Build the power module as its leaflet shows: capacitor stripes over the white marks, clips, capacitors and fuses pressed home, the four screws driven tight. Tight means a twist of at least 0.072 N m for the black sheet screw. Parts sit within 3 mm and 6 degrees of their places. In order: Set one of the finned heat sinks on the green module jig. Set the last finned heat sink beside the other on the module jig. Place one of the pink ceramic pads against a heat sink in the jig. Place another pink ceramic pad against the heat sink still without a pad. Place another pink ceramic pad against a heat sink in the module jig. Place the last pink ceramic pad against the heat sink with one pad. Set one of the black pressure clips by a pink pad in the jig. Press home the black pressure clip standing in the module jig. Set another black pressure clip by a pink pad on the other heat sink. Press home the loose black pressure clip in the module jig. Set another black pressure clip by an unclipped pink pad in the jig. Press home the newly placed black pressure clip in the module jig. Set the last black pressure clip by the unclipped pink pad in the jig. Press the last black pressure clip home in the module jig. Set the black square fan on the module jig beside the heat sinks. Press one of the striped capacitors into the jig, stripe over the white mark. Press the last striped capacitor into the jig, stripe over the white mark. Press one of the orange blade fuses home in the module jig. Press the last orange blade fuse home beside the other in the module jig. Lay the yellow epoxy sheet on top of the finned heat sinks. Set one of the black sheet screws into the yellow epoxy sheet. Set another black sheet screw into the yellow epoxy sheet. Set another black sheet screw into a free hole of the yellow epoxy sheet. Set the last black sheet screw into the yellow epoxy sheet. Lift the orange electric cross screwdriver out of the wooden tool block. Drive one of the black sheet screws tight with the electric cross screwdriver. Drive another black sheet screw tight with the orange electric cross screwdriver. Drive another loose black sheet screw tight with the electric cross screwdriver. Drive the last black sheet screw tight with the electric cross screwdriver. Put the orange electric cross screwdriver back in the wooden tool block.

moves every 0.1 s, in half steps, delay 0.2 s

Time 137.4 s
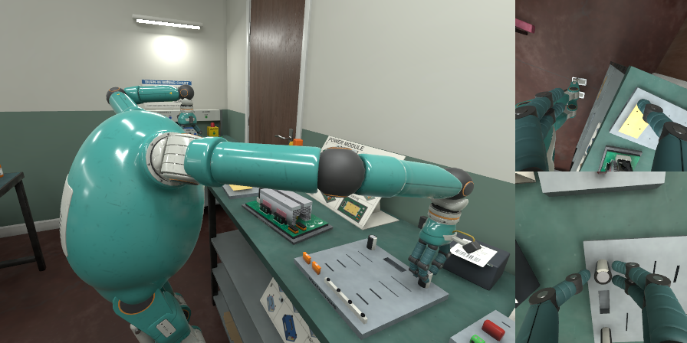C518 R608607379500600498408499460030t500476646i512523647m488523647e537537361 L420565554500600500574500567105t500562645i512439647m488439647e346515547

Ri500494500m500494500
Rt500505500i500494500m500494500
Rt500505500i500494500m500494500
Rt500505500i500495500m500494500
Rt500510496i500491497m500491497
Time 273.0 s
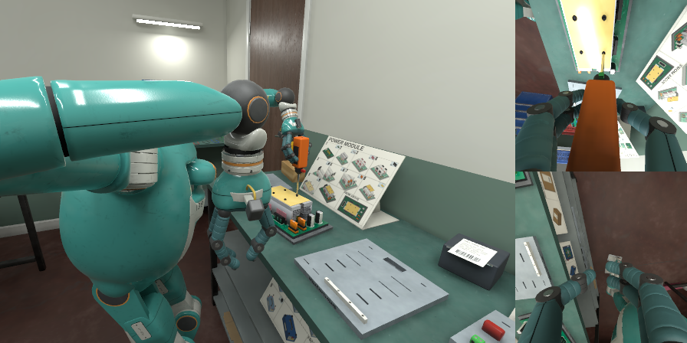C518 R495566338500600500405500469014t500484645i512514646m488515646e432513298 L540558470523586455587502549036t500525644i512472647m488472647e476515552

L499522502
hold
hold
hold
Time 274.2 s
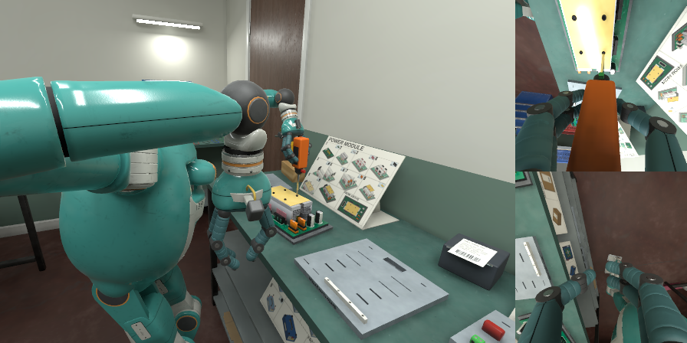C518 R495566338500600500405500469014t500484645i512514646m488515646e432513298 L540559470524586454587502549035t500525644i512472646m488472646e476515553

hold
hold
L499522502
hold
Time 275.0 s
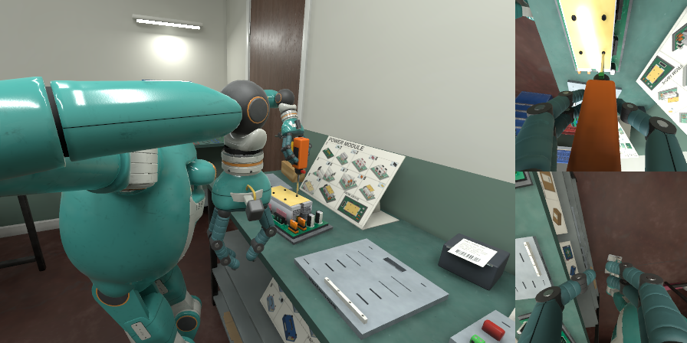C518 R495566338500600500405500469014t500484645i512514646m488515646e432513298 L540559470524586455587502549035t500525644i512472646m488472646e476515553

hold
L501522503
hold
hold
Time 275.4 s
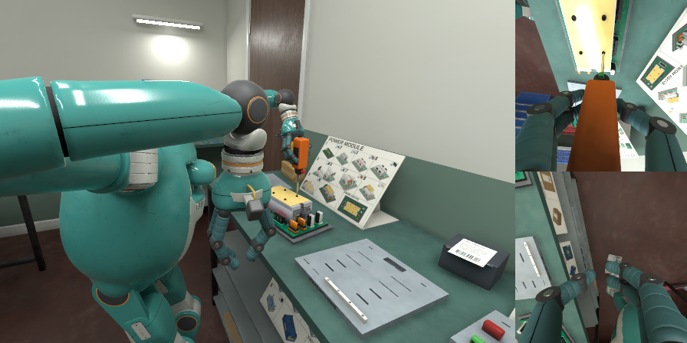C518 R495566338500600500405500469014t500484645i512514646m488515646e432513298 L540559470524586455587502550035t500525644i512472646m488472646e476515553

hold
L499520502
hold
hold
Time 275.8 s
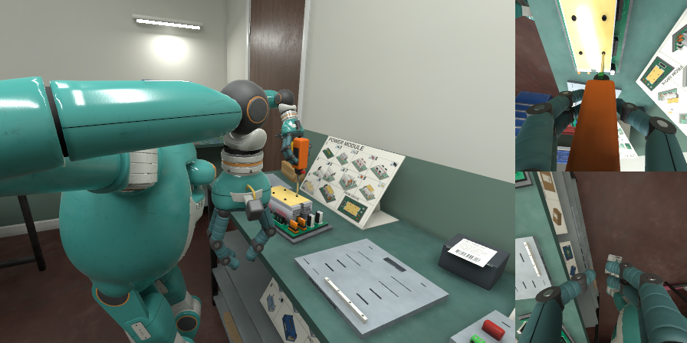C518 R495566338500600500405500469014t500484645i512514646m488515646e432513298 L540559470524586455587503550035t500524644i512472647m488472646e476515553

hold
hold
hold
hold
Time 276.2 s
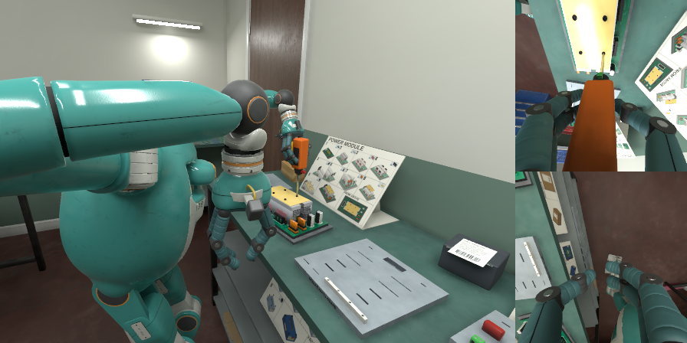C518 R495566338500600500405500469014t500484645i512514646m488515646e432513298 L540559470524586455585503552035t500524643i512470647m488472647e476515553

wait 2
L499512502502502501500
L499504502502496501500e499492497
L498502499502492501500e498486496
L498500499502488501500
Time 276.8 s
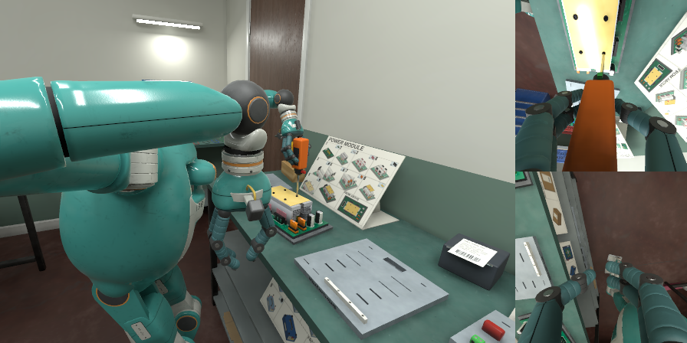C518 R495566338500600500405500469014t500484645i512514646m488515646e432513298 L540559470525586455584503554036t500524643i512470647m488472647e476515553

L498498499502488501500
L498496499500492500500
L500496500501494498500
L500494500500494500500
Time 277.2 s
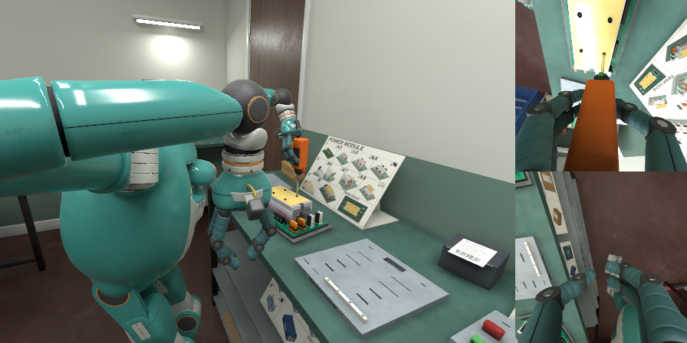C518 R495566338500600500405500469014t500484645i512514646m488515646e432513298 L539559470529587459578504562036t500524644i512471647m488472647e475512552

L500492500500496500500
L500494500500498500500
L499500502
hold
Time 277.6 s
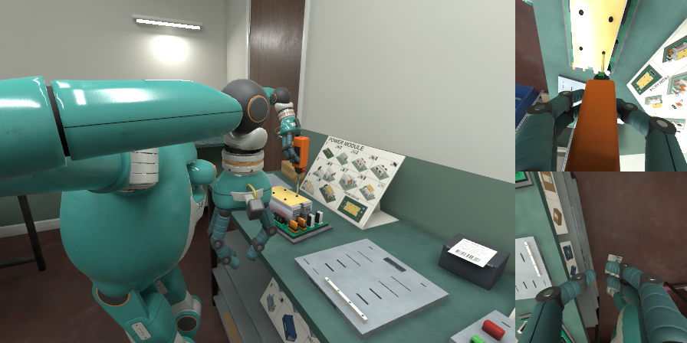C518 R495565338500600500405500469014t500484645i512514646m488515646e431513298 L540558470531586460576503565036t500524644i512472647m488472647e475512552

hold
hold
L500484504
L501470514500498500500
L504476531500494500500
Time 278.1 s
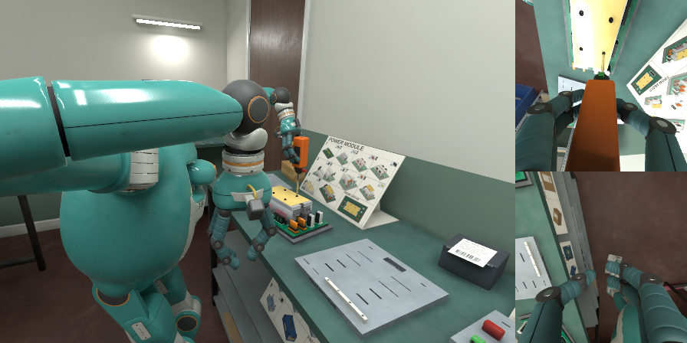C518 R495566338500600500405500469014t500484645i512514646m488515646e432513298 L539558471530587460576503565036t500524644i512472647m488472647e475511552

L507490549500488500500
L508502571500482500500
L511506589500478500500
L514508607500474500500
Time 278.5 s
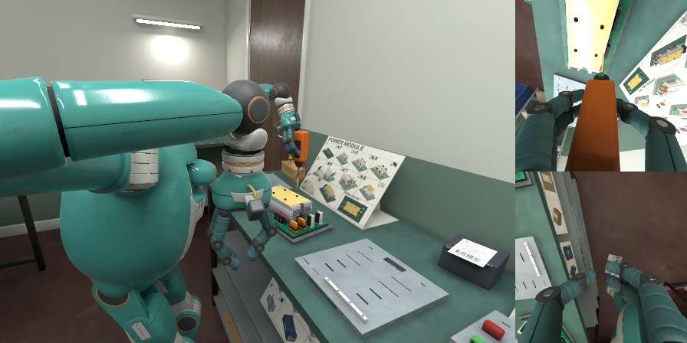C518 R495566338500600500405500469014t500484645i512514646m488515646e432513298 L541554479533586462571503570036t500524644i512472647m488472647e471511555

L517510618500470500500
L516510623500468500500
L516510623500468500500
L516510623500470500500e460504515
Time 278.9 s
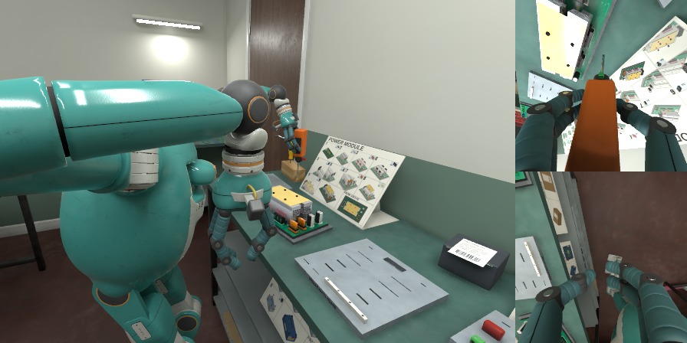C518 R495566338500600500405500469014t500484645i512514646m488515646e432513298 L544556503540586470555503584036t500524644i512472647m488472647e460513562

L516510623500470500500e468500511
L516508623500468500500
L516510623502468501500
L516510623502468501500
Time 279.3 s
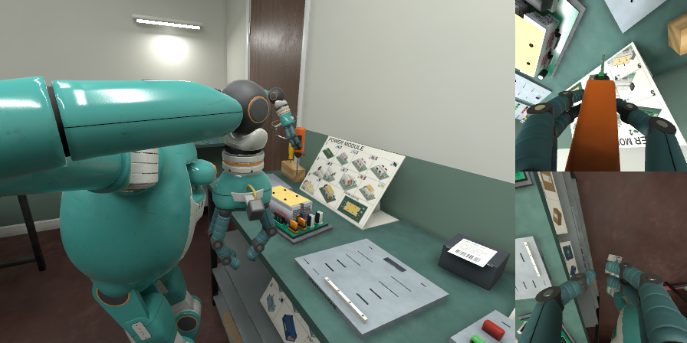C518 R495566338500600500405500469014t500484645i512514646m488515646e432513298 L549558531546586479534504594036t500524644i512472647m488472647e451514566

L516510623500468500500
L516508623500470500500
L516508620502470501500
L514508607502472501500
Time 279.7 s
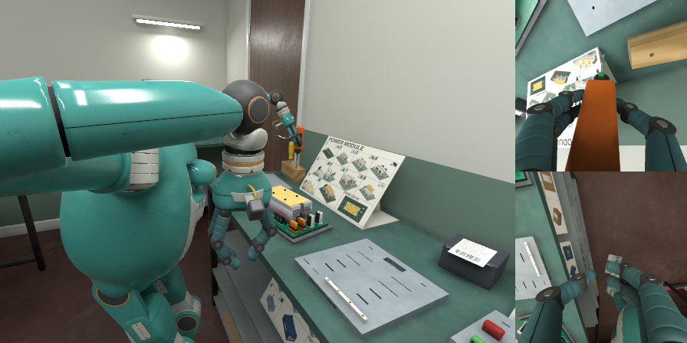C518 R495566338500600500405500469014t500484645i512514646m488515646e432513298 L553561559549586491510505599036t500524644i512472647m488472647e449516567

L513506593501476498500e522502495
L512504573501480498500
L508500552501486498500
L503504525502494501500
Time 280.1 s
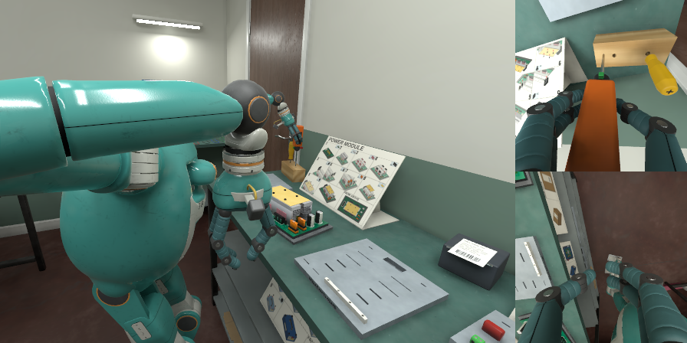C518 R495566338500600500405500469014t500484645i512514646m488515646e432513298 L556562582550587501490505599036t500525644i512472647m488472647e453518566

hold
hold
hold
hold
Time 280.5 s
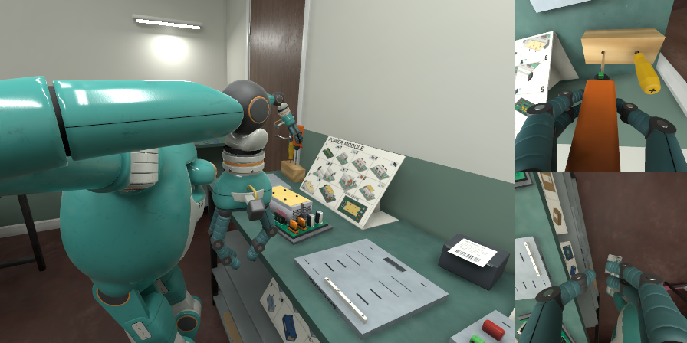C518 R495566338500600500405500469014t500484645i512514646m488515646e432513298 L557563587550587503486504599036t500524644i512472647m488472647e456518566

hold
L500496500
L500494500
hold
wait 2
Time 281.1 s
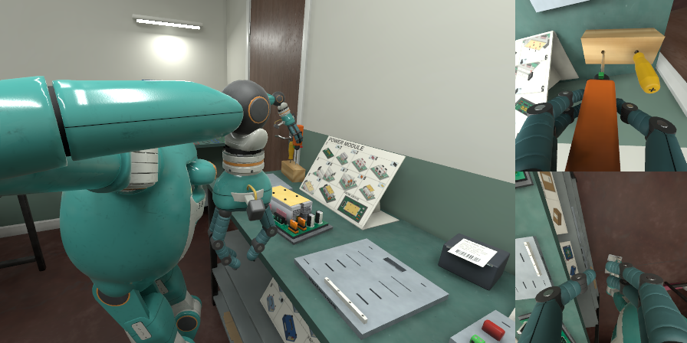C518 R495566338500600500405500469014t500484645i512514646m488515646e432513298 L557563587550587503486504599036t500524644i512472647m488472647e456518566

L500508496500498500500
L501518494
L500526496
L498532499
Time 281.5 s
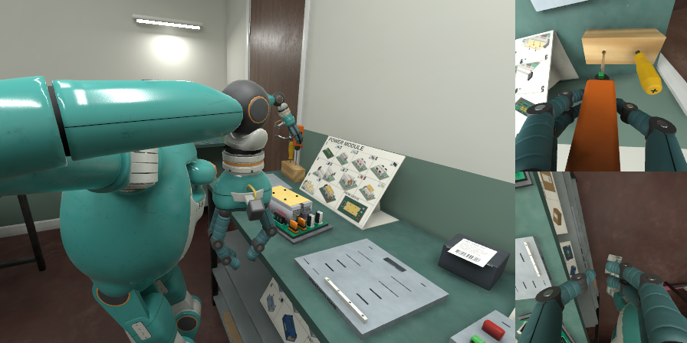C518 R495566338500600500405500469014t500484645i512514646m488515646e432513298 L557564586550587504485504599036t500524644i512472647m488472647e456518566

L497544501
L498552499
L499550497
L500540500
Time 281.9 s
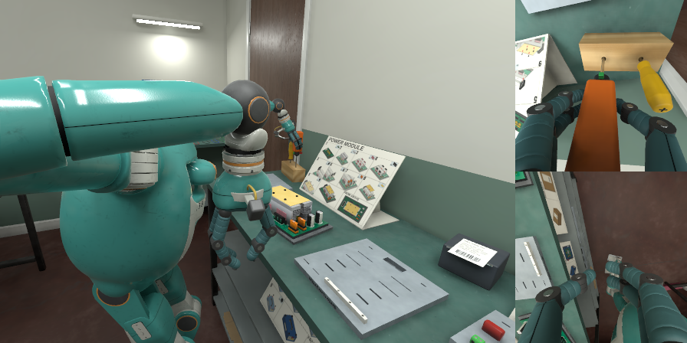C518 R495566338500600500405500469014t500484645i512514646m488515646e432513298 L557573586550587504485504599036t500524644i512472647m488472647e455520566

L500528500
L498518499
L498508499
hold
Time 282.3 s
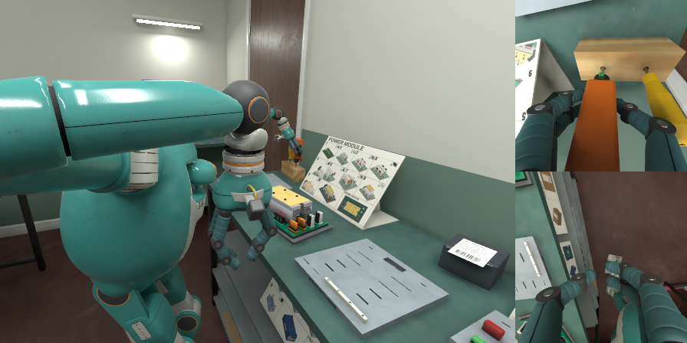C518 R495566338500600500405500469014t500484645i512514646m488515646e432513298 L557581586550587504485504599036t500525644i512472647m488472647e456523567

hold
L500502500t500479492i500521493m500520494
Lt500493498i500507498m500507498
Lt500501500i500499500m500499500
Lt500502500i500498500m500498500
Lt500503500i500497500m500497500
Lt500503500i500496500m500496500
Lt500512501i500490500m500490500
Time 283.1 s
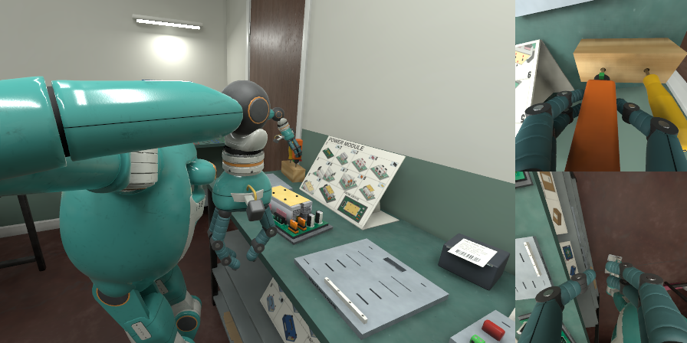C518 R495566338500600500405500469014t500484645i512514646m488515646e432513298 L557582586550587504485504599040t500527644i512470647m488470647e456523567

Li500492500m500492500
hold
hold
hold
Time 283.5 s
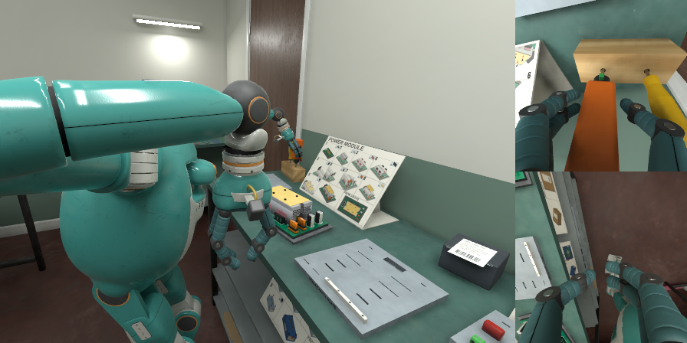C518 R495566338500600500405500469014t500484645i512514646m488515646e432513298 L557582586550587504485504599059t500537645i512462647m488462647e456524567

hold
L500496500
L500480500
L500462500
L500440500
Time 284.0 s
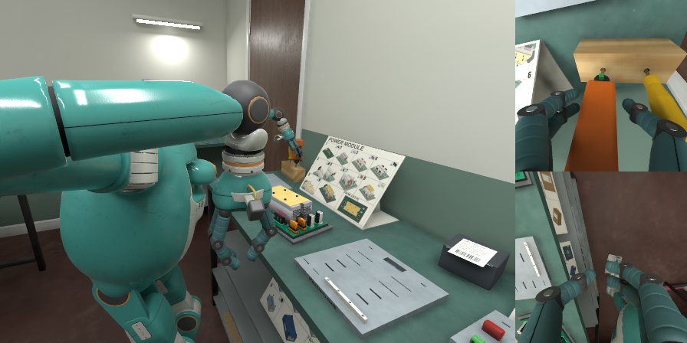C518 R495566338500600500405500469014t500484645i512514646m488515646e432513298 L557582586550587503485504599061t500539645i512461647m488461647e456523567

L501424498
L499412497
L495412497
L484424492
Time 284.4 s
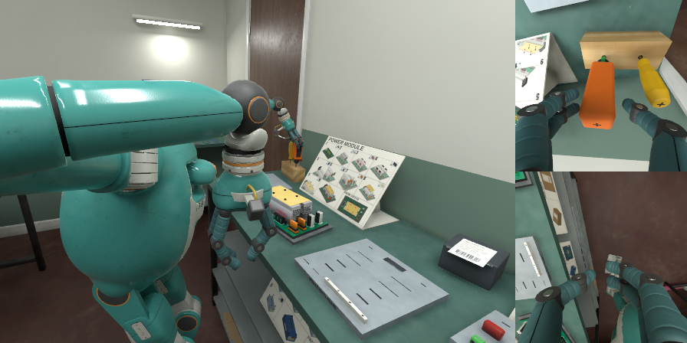C518 R495566338500600500405500469014t500484645i512514646m488515646e432513298 L557567586550587504485504599061t500539645i512461647m488461647e455520566

L469446486
L448472478
L432494470498500499500
L427508467
